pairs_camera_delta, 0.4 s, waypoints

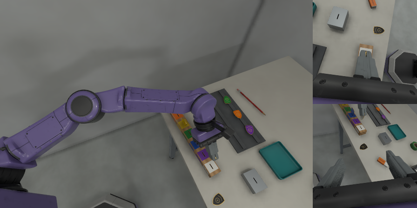R 152 373 392, 30 -33 89, 88 -26 -39, 94. L 199 180 592, 31 88 36, -90 40 -19, 1. Camera 700, -6 -54 -84

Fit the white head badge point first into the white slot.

R: position x=+0 y=-1 z=+0 | L: position x=+6 y=+34 z=+9 rotation rx=-0.5 ry=+0.0 rz=-0.3 grip=-1
